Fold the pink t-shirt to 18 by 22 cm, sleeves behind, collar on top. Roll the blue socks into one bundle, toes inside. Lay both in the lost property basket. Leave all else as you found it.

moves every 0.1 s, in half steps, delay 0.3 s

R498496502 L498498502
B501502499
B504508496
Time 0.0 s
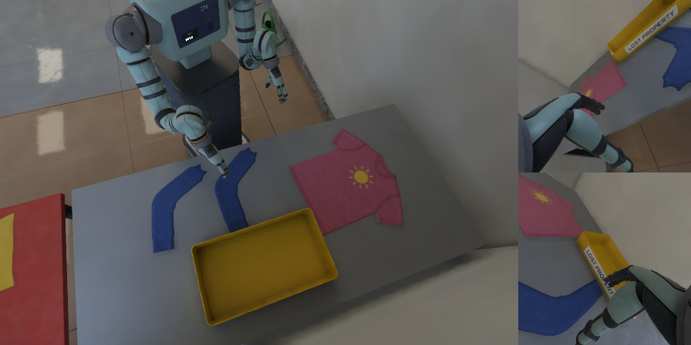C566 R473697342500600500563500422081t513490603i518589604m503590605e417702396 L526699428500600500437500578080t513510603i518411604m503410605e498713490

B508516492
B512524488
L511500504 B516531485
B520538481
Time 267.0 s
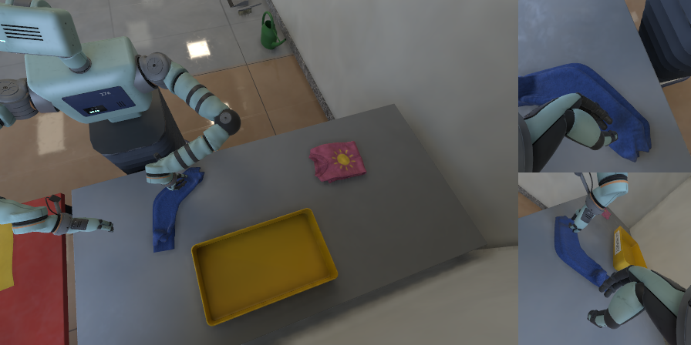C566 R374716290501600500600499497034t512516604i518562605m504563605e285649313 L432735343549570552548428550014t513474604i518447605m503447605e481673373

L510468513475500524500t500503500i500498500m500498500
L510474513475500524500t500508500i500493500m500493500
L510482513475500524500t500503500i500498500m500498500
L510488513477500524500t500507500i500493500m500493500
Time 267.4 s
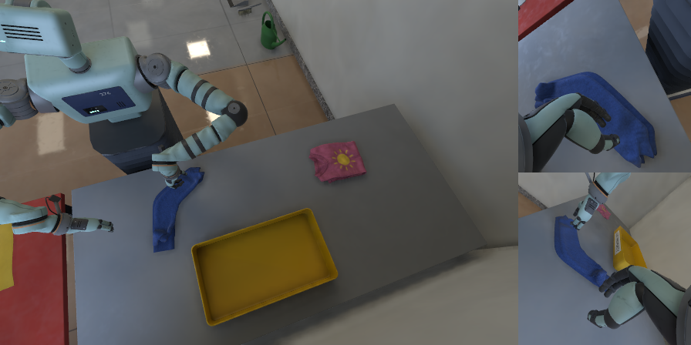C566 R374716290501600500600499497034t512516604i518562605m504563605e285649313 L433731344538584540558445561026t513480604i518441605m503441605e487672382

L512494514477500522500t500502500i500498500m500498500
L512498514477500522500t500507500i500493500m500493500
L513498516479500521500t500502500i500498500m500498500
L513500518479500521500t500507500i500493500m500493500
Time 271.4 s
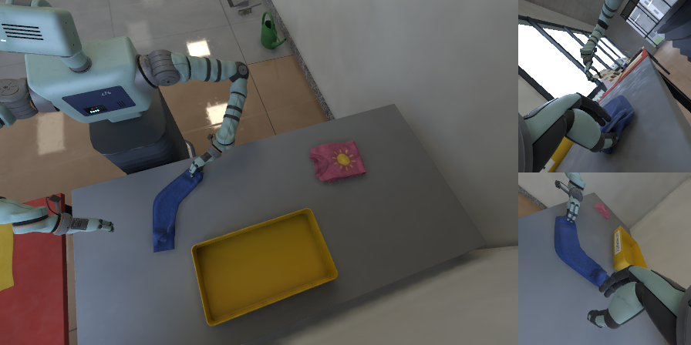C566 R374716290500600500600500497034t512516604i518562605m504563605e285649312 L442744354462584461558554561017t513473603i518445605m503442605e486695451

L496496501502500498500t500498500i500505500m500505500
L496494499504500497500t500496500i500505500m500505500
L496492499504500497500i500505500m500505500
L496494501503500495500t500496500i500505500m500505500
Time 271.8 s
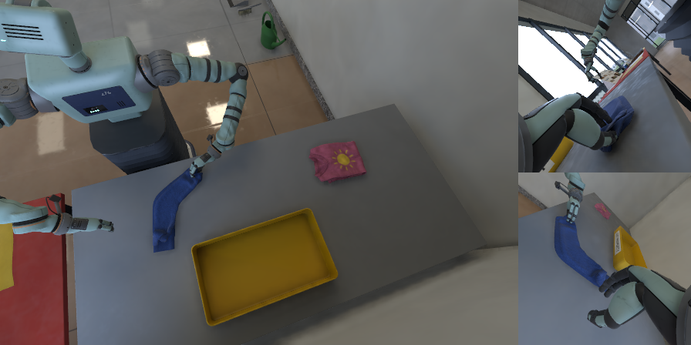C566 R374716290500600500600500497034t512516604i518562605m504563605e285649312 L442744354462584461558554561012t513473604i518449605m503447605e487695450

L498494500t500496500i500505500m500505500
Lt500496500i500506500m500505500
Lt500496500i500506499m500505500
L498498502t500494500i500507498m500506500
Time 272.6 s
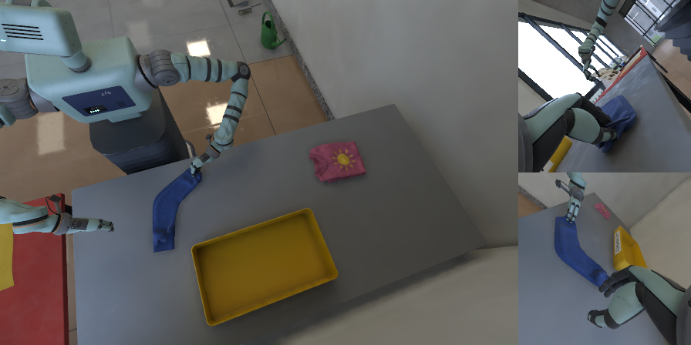C566 R374716290500600500600500497034t512516604i518562605m504563605e285649312 L441743353464586463559551562001t513470606i519457606m503457607e488692449

Lt502477491i498515494m501508496
L498494500502500498500
L494486499511500490500
L489480496520500483500
L489478494523502478500
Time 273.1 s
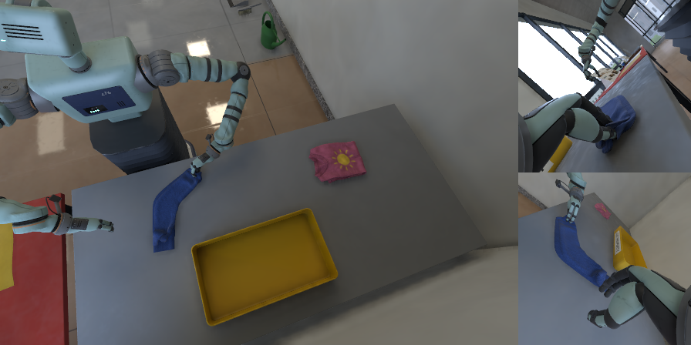C566 R374716290500600500600500497034t512516604i518562605m504563605e285649312 L441743353465586463560551562000t512469606i518457606m503457606e489691448

L491476493523502478500
L493474495523500478500
L491476495523500478500
L489480492525500478500
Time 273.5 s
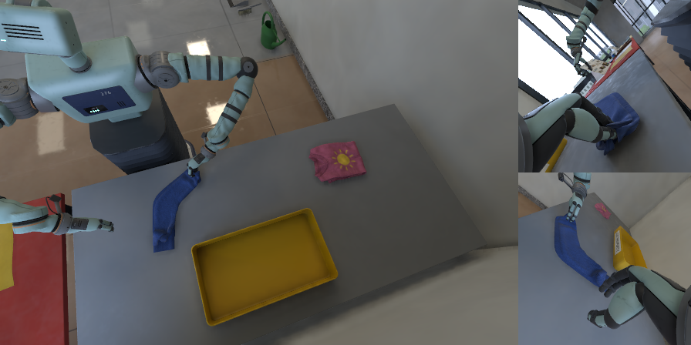C566 R374716289500600500600500497034t512516604i518562605m504563605e286649312 L440740352478595478566531568000t512469606i518458606m503458606e497670432

L488484490525498478500e503504457
L488486490523498476500
L488488488523500476500
L486488486523500478500
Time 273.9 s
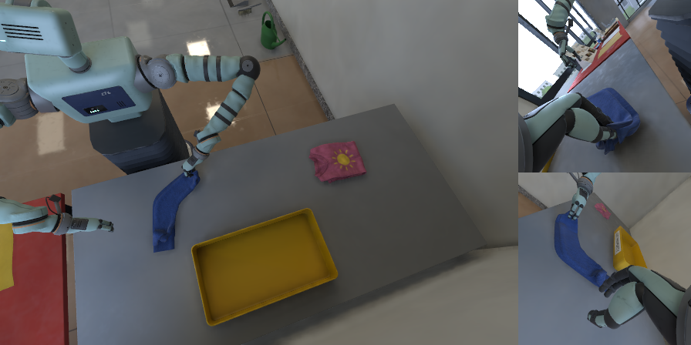C566 R374716290500600500600500497034t512516604i518562605m504563605e285649312 L439736351492599493569510572000t512469606i518458605m503458606e497664425

L484490486523500478500
L484490486523500478500
L482490487523500478500
L481494485523500476500
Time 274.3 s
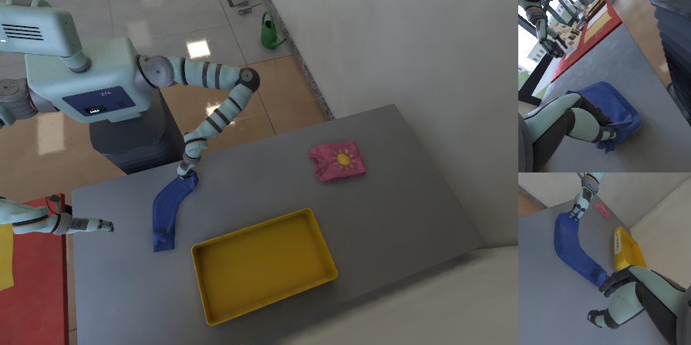C566 R374716290500600500600500497034t512516604i518562605m504563605e285649312 L437734349510599510568486572000t512469606i518458605m503458606e497666413

L481496485521500479500
L489494492514500486500
L496496499
hold
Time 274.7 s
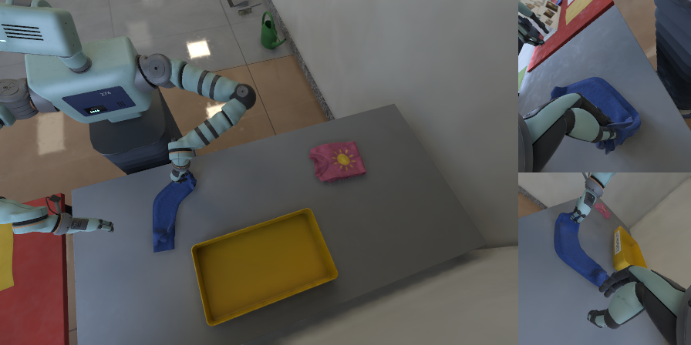C566 R374716290500600500600500497034t512516604i518562605m504563605e285649312 L434733345526593527564462567000t512470606i518458605m503458606e494668397

hold
hold
hold
L491498491509500493500
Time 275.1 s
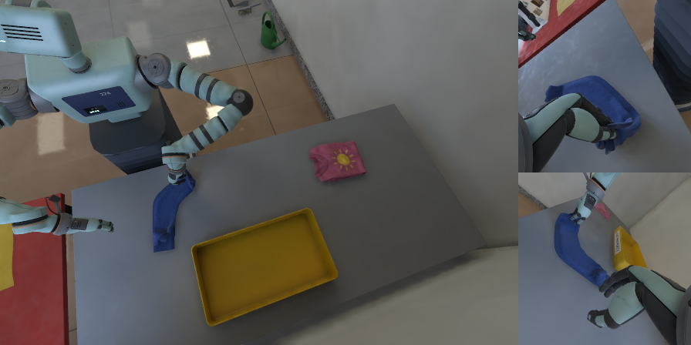C566 R374716290500600500600500497034t512516604i518562605m504563605e285649313 L433733345530590531562457565000t512470606i518458605m503458606e492668390

L481500483518500483500
L477502479521500479500
L477502479523500478500
L479502483523500478500
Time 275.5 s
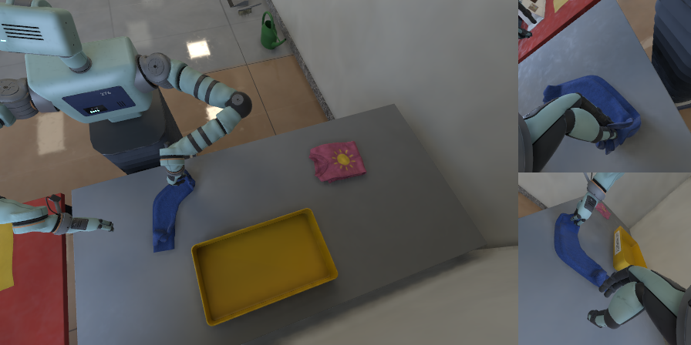C566 R374716290500600500600500497034t512516604i518562605m504563605e285649313 L432733343535586537559449562000t512470606i518458605m503458606e488668383

L481502485521500479500
L484506486517502481500
L486508486516502483500
L486510488516500483500
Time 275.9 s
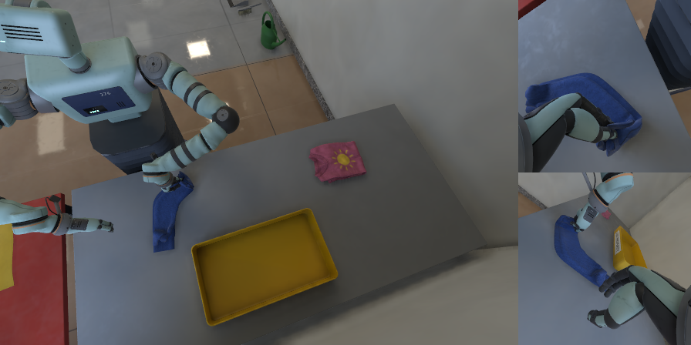C566 R374716289500600500600500497034t512516604i518562605m504563605e285649313 L428734339548571551549430552000t512470606i518459605m503459606e477666368

L486514488516500485500
L488516490516500485500
L491516491514500486500
L493510495507500491500
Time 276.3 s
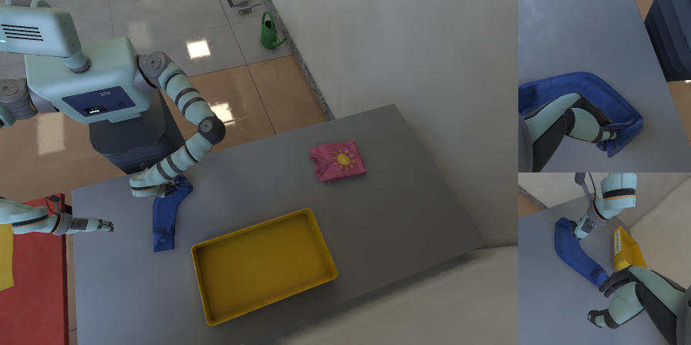C566 R374716289500600500600500497034t512516604i518562605m504563605e285649313 L425736336556558559540418542000t512470606i518459605m503459606e467666358

hold
hold
hold
L501498504500500500500
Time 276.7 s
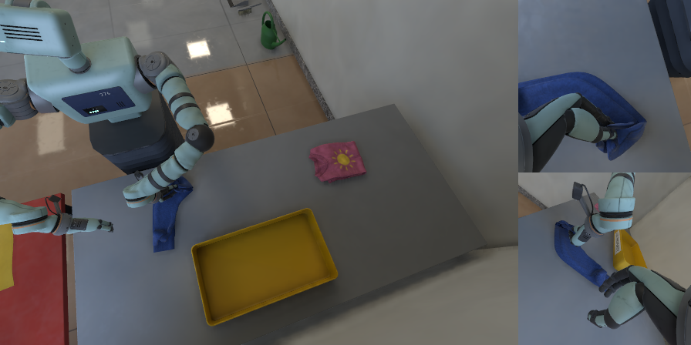C566 R374716289501600500600499497034t512516604i518562605m504563605e285649313 L423739334560549563534413536000t512470606i518459605m503459606e461668354

L498498502
L493502493498500502500
L486508486
L484508486496500503500
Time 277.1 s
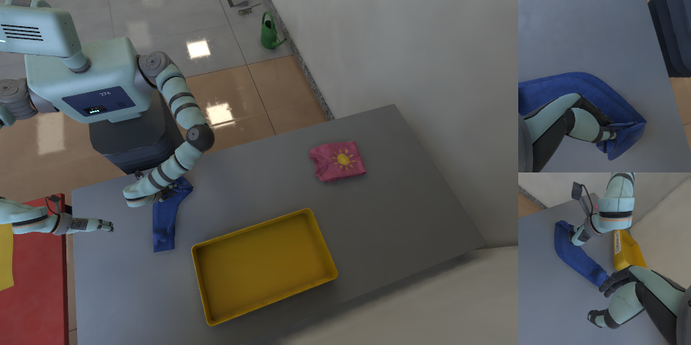C566 R374716290501600500600499497034t512516604i518562605m504563605e285649313 L423739335560550563534413536000t512470606i518459605m503459606e461668354

L488504490495500505500
L493498495488500512500t502482493i499508496m500504497
L498494498479500519500t501489497i499503499m500501499
L500490502475500524500t500500498i500491501m500492499
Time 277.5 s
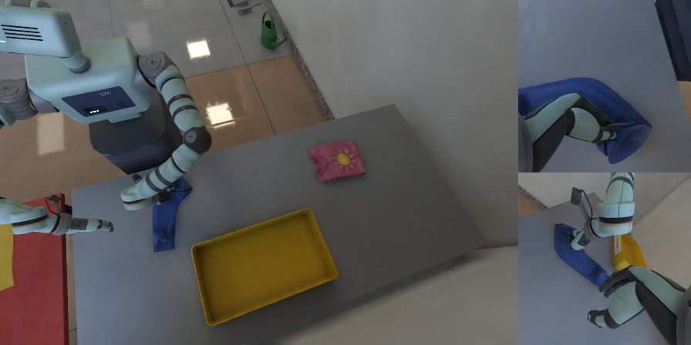C566 R374716289501600500600499497034t512516604i518562605m504563605e285649313 L420741331559553562536415538000t512470606i518459605m503459606e458670353

L500490502473500524500t500494498i499497500m500498499
L500490502473500524500t501500498i499490500m501493499
L500492502475500524500t501498499i500494498m500498500
L502492502475500524500t501505499i500488496m500493500
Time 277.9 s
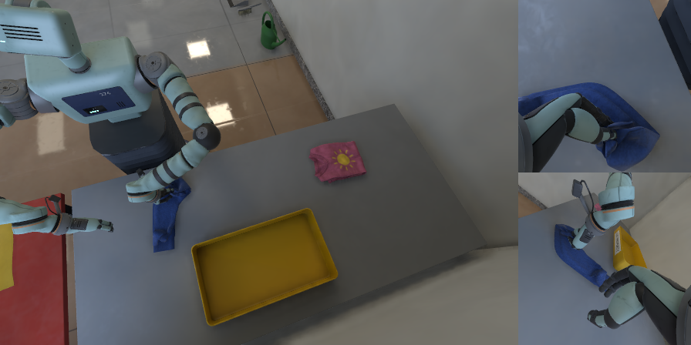C566 R374716290501600500600499497034t512516604i518562605m504563605e285649313 L419740330550569553548427550001t512469605i518456606m503455605e465671358

L503492504475500524500t500503500i500496499m500498501
L501494504477500522500t500508501i500494501m500493501
L500496502479500519500
L500498502481500519500t500509501i500494501m500492500
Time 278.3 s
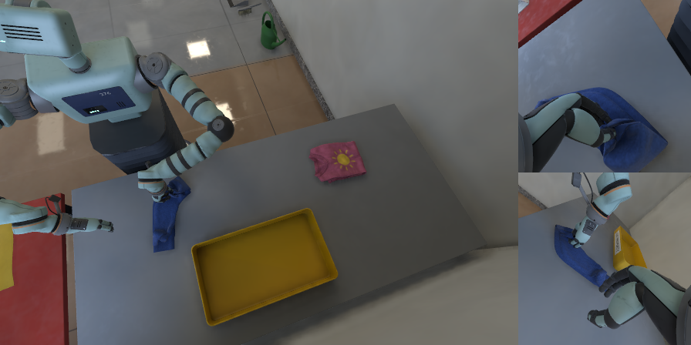C566 R374716289501600500600499497034t512516604i518562605m504563605e285649313 L419739330534587535560451563010t513471604i518447603m503449605e478675370

L501498504481500521500t500503500i500499501m500498500
L500498502479500521500t500507500i500495501m500494500
L501498504479500519500t500501500i500499500m500499500
L501500504479500519500t500506500i500494500m500494500
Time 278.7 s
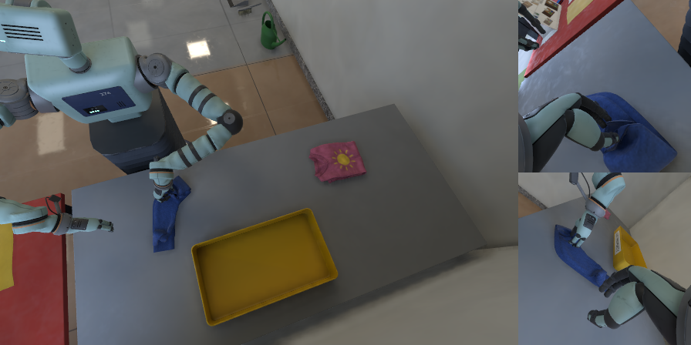C566 R374716289501600500600499497034t512516604i518562605m504563605e285649313 L419739330520596521566471569023t513478605i518443605m503443606e484679379

L501496504481500519500t500501500i500500499m500500499
L503482504482500517500t500506500i500494500m500495500
L503468504486500512500t500501500i500499500m500499500
L501460504488500512500t500506500i500494500m500494500
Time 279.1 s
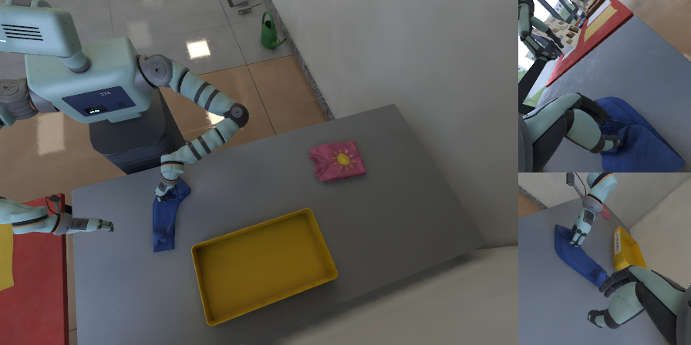C566 R374716290501600500600499497034t512516604i518562605m504563605e285649313 L418739329505600505569493572030t513482605i518439606m503439605e489683389

L501460506488500512500t500501500i500499500m500499500
L505474509486500514500t500505500i500495500m500495500
L510490515484500517500t500501500i500499500m500499500
L517494522482500517500t500504500i500496500m500496500
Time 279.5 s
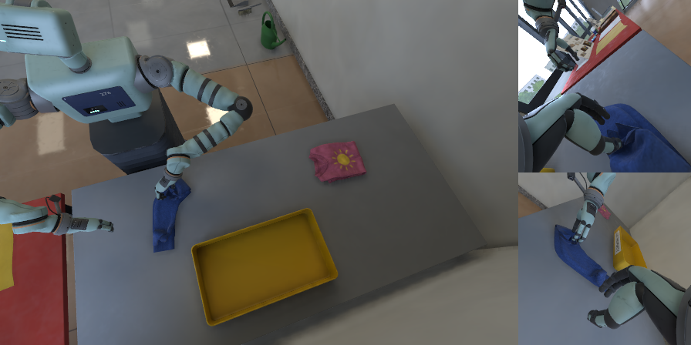C566 R374716290501600500600499497034t512516604i518562605m504563605e285649313 L419733329496600496569505572037t512485605i518436606m503436605e491682395

L525496529482500517500t500502500i500499500m500499500
L530498536482500517500t500503500i500497500m500497500
L534498539482500517500
L532500538486500514500t500502500
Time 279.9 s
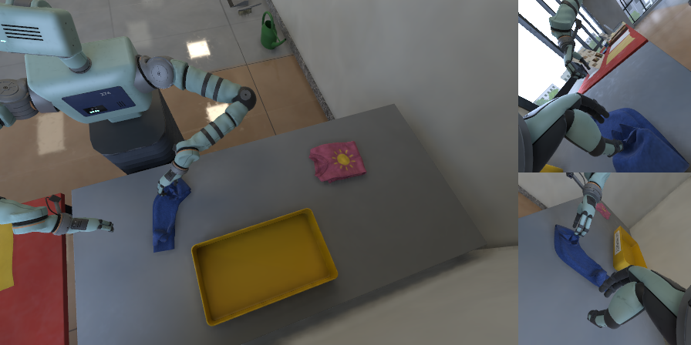C566 R374716290501600500600499497034t512516604i518562605m504563605e285649312 L422731333483597482567524570044t512489605i518432606m503432605e495680409

L527500532490500512500e504468540
L525498529489500510500e500488542
L517498520493500505500e499502535
L505498509496500503500e498508512
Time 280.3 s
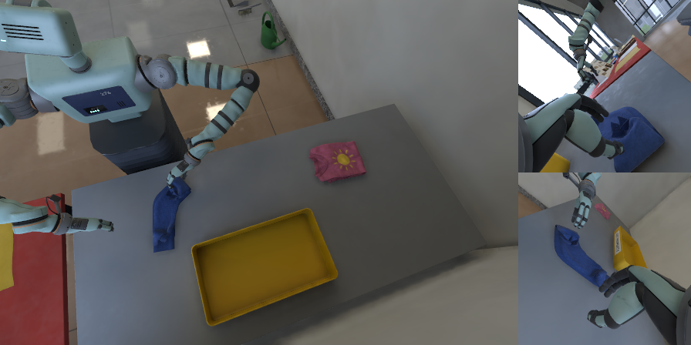C566 R374716290500600500600500497034t512516604i518562605m504563605e285649313 L429731341473592472564539567047t512491605i518431606m503431605e497672422

hold
hold
L494510501496502503500t501502500i500498500m500498500
L490524502495504505500t501503500i500497500m500497500
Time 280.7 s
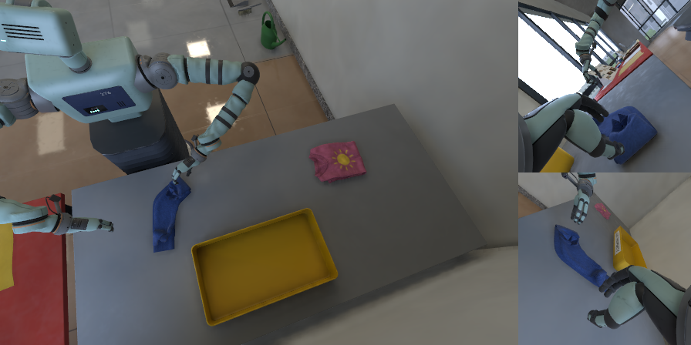C566 R374716290500600500600500497034t512516604i518562605m504563605e285650312 L432731343470590469562544565048t512491605i518431606m503431605e497672427

L490526502495504505500
L492524501493504505500t500503500i500498500m500497500
L492522499493504505500
L492520499495504505500t500500499m500501500
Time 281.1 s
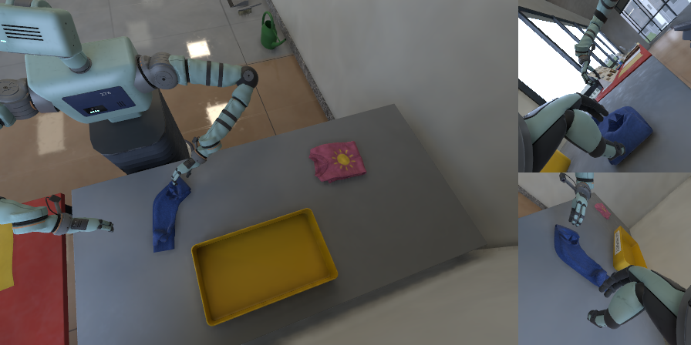C566 R374716290500600500600500497034t512516604i518562605m504563605e285650312 L430735343466588467562547563052t513493605i518428606m503428605e496682429

L494516499t500495500i500503500m500503500
L496514499t500499500i500501500m500502500
L496512499t500497500i500501500
L496508499t500493500i500504500m500503500
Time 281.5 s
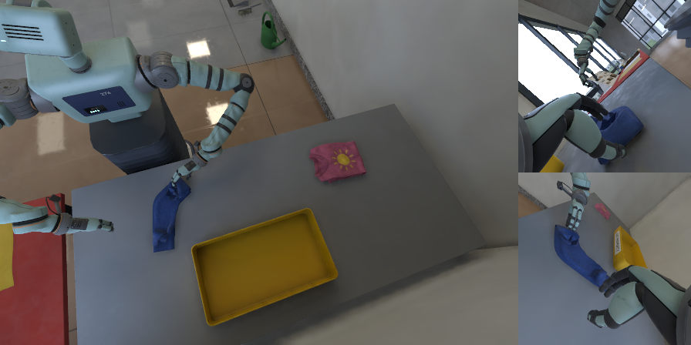C566 R374716290500600500600500497034t512516604i518562605m504563605e285650312 L429740343462586465562552559054t513494605i518427606m503427605e493692432

L496504499t500501500i500499500m500501500
L496502499498500502500t500496500i500504500m500503500
L496502499497500505500t500492499i500508499m500505499
L493504497495500505500t500491499
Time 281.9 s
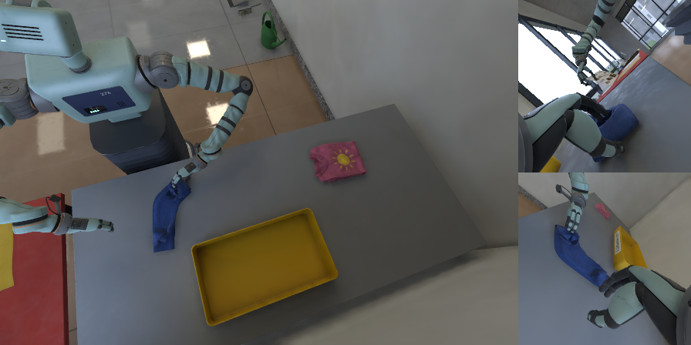C566 R374716290500600500600500497034t512516604i518562605m504563605e285650312 L428742342463586465562551559044t513487605i518431606m503430605e491695432

L493502497t501487498i500511499m500508499
L495500497496500503500t501487497i500510498m500508499
L496498499497500505500t501488497i500509498m500508499
L494498499497500505500t500491498i500507499m500507500
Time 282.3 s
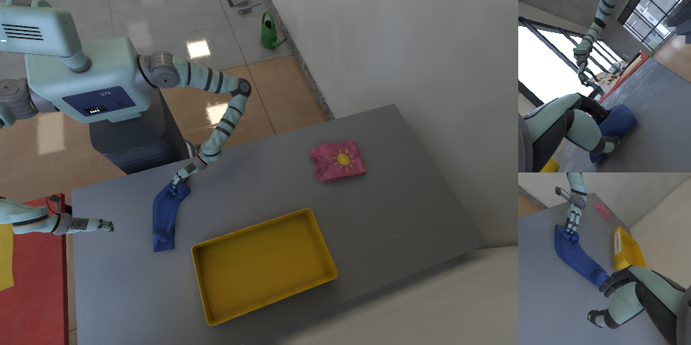C566 R374716290500600500600500497034t512516604i518562605m504563605e285650312 L427743341460584463561555558029t513479604i518439605m503436605e489700433

L496498499496500503500t500494499i500505500m500505500
L496500499t500495499i500504499m500505499
L496500499498500500500t500495499i500505499m500505499
L496498499498500502500t500494499i500505499
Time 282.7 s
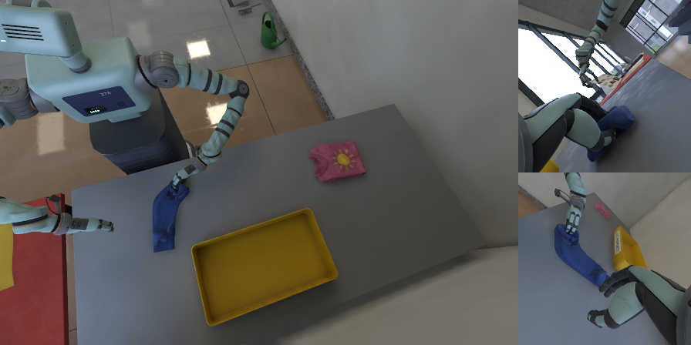C566 R374716290500600500600500497034t512516604i518562605m504563605e285649312 L426744340458582461559558556009t514468601i518448603m503445604e487704434

L496498499498500502500m500503500
L496498499t500494498i499506499m500503500
L496496499502500498500t500493498m500504500
L496496499503500495500i499507498
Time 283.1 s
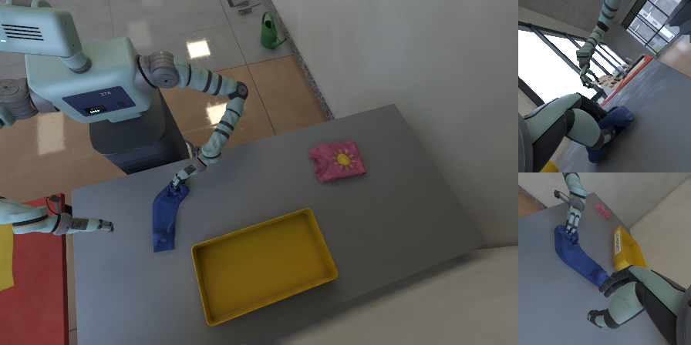C566 R374716290500600500600500497034t512516604i518562605m504563605e285650312 L426744340457581460558559555005t514466602i518449604m503448604e486705434

L496494499505500493500t500492497i500508498m501504499
L496492499507500493500t500491497m501504499
L496494501507500493500
L498494500505500493500i500508497e518464473
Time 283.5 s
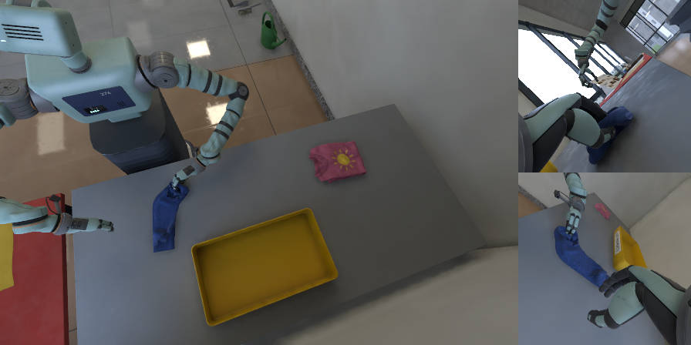C566 R374716290500600500600500497034t512516604i518562605m504563605e285650312 L425744339458582461560557556004t514466602i517450604m503450604e487704433

Lt500490496m500505498
Lt500489496i499509497
Li499508497
hold
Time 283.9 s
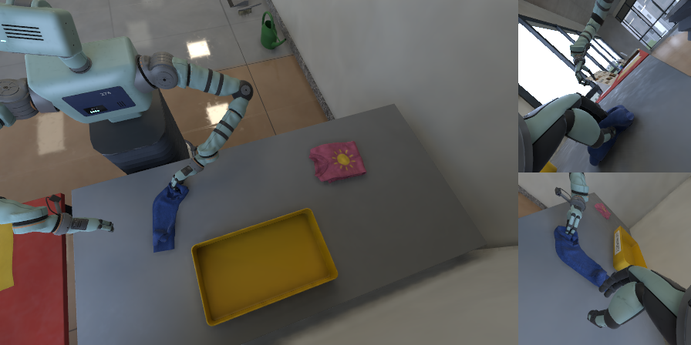C566 R374716290500600500600500497034t512516604i518562605m504563605e285649312 L425743339463586465562551559003t514467603i518451604m504451605e492695427

Li500509497
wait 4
L492492499509500493500e520448457
L488482500518498485500e522440448
L491478497521496481500e506482473
L491480493523494478500e496510476
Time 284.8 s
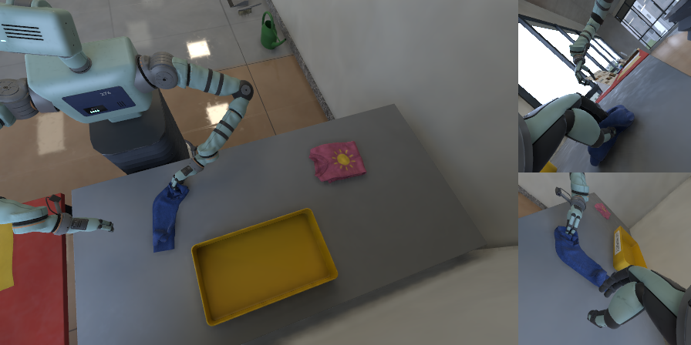C566 R374716290500600500600500497034t512516604i518562605m504563605e285649312 L425743339463586466563550559003t514467603i518451605m504451604e492695427

L491478491523492476500
L490480489523492476500
L490482487523494478500
L488486490523494478500
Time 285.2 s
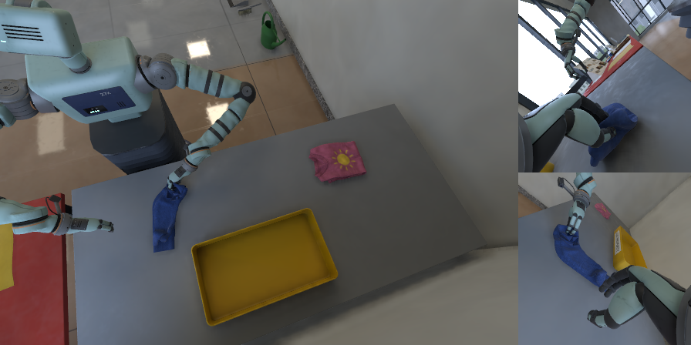C566 R374716289500600500600500497034t512516604i518562605m504563605e285649312 L423740338478595479567530568003t514467603i518452605m504452604e494688418

L486486490523492478500
L486486488525490480500
L488486486526488482500m500504499
L487486484526486482500
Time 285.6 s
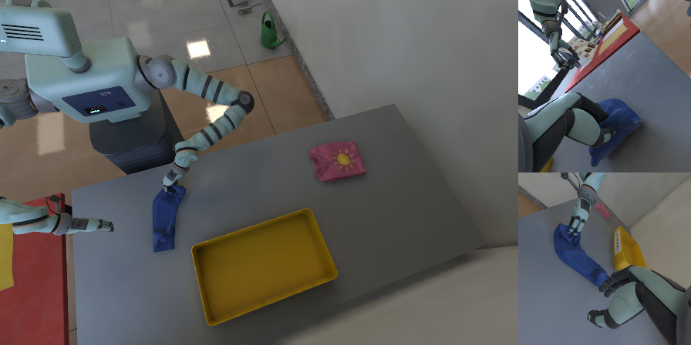C566 R374716289500600500600500497034t512516604i518562605m504563605e285649312 L422737335498600498566503575003t514468603i518452605m504452604e492688403

L487488484527486480500t501487495
L487490482527486480500m500504498
L487492480526486482500i499508497
L487494480526488482500
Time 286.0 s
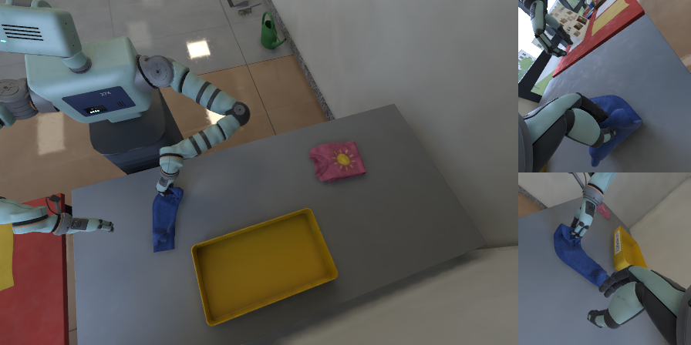C566 R374716290500600500600500497034t512516604i518562605m504563605e285649312 L419734332511598518557479580003t514468603i518452604m504452605e487684387

L489496479526488482500
L490498477528486484500
L492502475530484483500
L492504475530484485500
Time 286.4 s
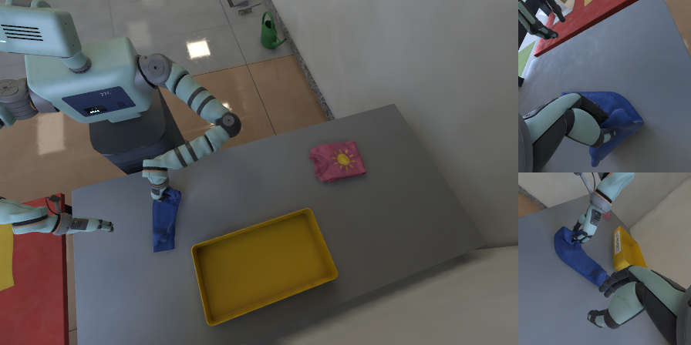C566 R374716289500600500600500497034t512516604i518562605m504563605e285649312 L417734328521590539544456578003t513468603i517452604m503453604e479678372

L495502481521488489500
hold
L500496502
L501496504500500500500
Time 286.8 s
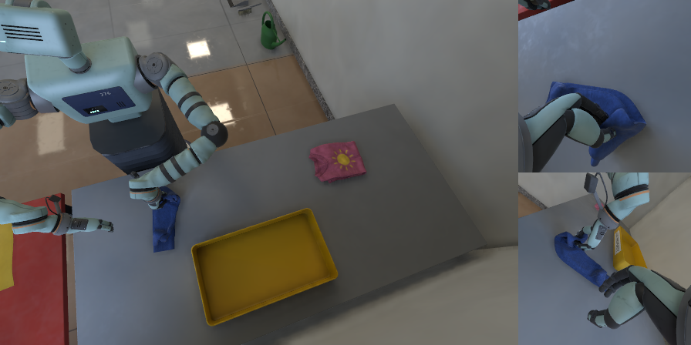C566 R374716289500600500600500497034t512516604i518562605m504563605e285649313 L416734324524578558531437571003t513468603i517452604m503453604e470675362

hold
hold
hold
hold
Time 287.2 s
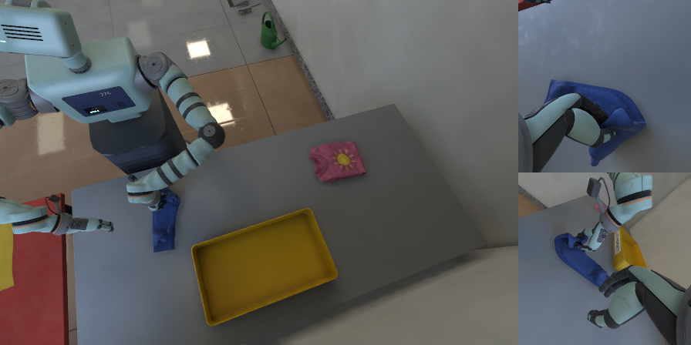C566 R374716290501600500600499497034t512516604i518562605m504563605e285649313 L416734323525576560529435570003t513468603i517452604m503453604e468674360

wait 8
L498498500502500500500
L496506490510494498500
L495514479516486496500
L492514475519484493500
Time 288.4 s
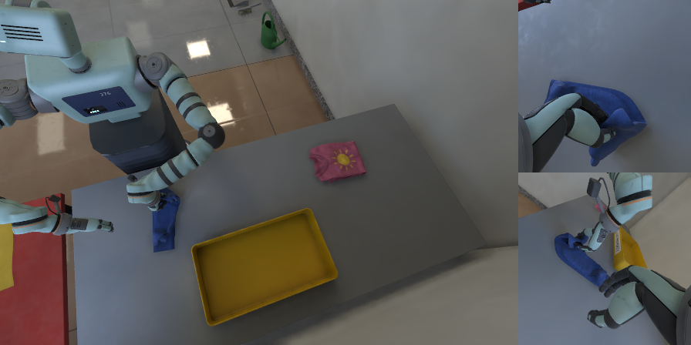C566 R374716290501600500600499497034t512516604i518562605m504563605e285649313 L416734323525576560529435570003t513468603i517452604m503453604e468674360

L492512477519484493500
L493510481519482493500
L496506484515484494500t501487495
L498498490500492498500t501489496i500507498m500503499
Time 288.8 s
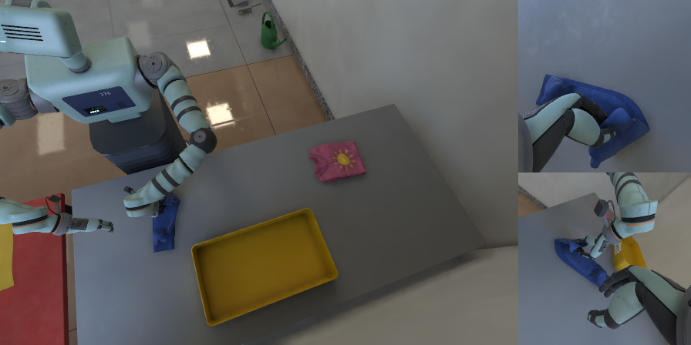C566 R374716289501600500600499497034t512516604i518562605m504563605e285649313 L414737318520565573519424563003t513468603i517452604m503453604e459675354

L499496496482498503500
L502494500475500506500t501493498i500504499m500501500
L500494502475500506500t500500499i500499500m500498501
L500494500475500506500t500506501i500494501m500494501
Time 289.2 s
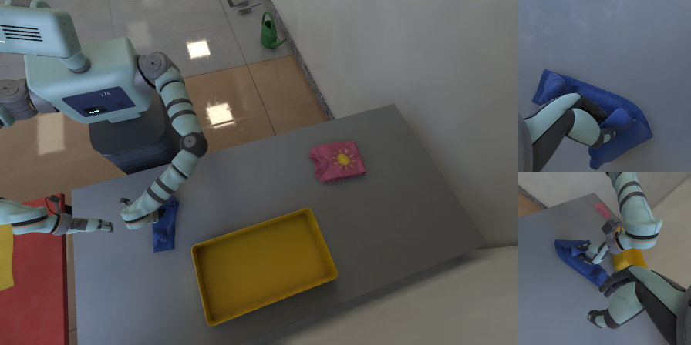C566 R374716289501600500600499497034t512516604i518562605m504563605e285649313 L413738315516564575513424563003t513468603i517453605m503453604e456675353

L500494500475500506500t500505501i500496501m500496501
L500494500475500506500t500510501i500491500m500492500
L500494502475500506500t500504501i500497500m500497500
L500496502475500506500t500507500i500493500m500493500
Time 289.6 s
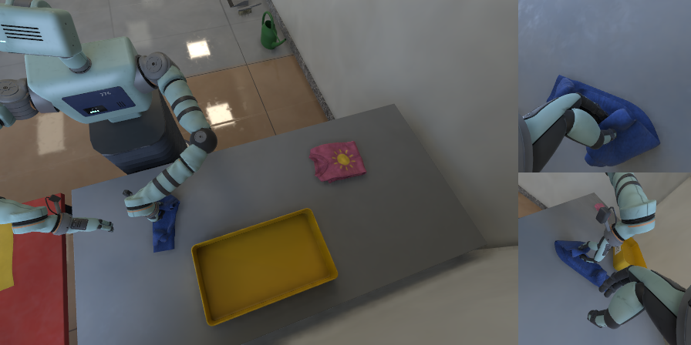C566 R374716290501600500600499497034t512516604i518562605m504563605e285649313 L413738314513577563516436575009t513471604i517449605m503449605e462675356

L500496500475500506500t500501500i500499500m500499500
L500498500475500506500t500506500i500494500m500494500
L500498500475500506500t500501500i500499500m500499500
L500498502475500506500t500507500i500494500m500494500
